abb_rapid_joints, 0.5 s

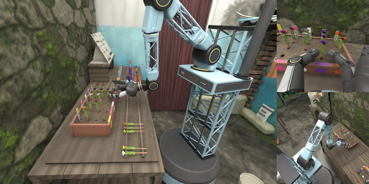R joints -6 51 -6 139 17 -81 94, 692 -79 128, 91 -28 -29, -27 -96 6, 20, tips 0 -23 176, 30 124 158, 0 21 178, -30 124 158. Torso joints 549. Camera 812 753 553, -31 -84 -44, -94 33 4
MoveAbsJ [-5.9,51.1,-6.1,138.9,17.0,-80.9,94.1], vmax, fine, tool0;
g_MoveTo 20.2;
Set_thumb [0.0,-22.8,175.8];
Set_index [30.3,123.8,157.8];
Set_middle [0.0,20.7,177.9];
Set_ring [-30.3,123.8,157.8];
Set_torso [549.0];

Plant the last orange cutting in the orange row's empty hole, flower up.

MoveAbsJ [-2.2,37.5,-2.1,142.3,12.0,-54.1,96.3], vmax, fine, tool0;
g_MoveTo 16.7;
Set_thumb [0.0,-20.9,175.8];
Set_index [30.3,125.1,156.5];
Set_middle [0.0,18.3,177.4];
Set_ring [-30.3,124.5,157.1];
